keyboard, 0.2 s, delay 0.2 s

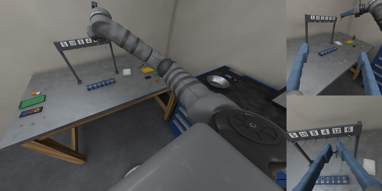R -287 184 665, -49 40 78, 85 0 53, 10. L -530 244 169, 34 9 94, 94 0 -34, 124. Camera 566, 0 73 68, 100 0 0

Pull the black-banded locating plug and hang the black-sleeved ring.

R> a9 r34 w17 i3 j2 x10
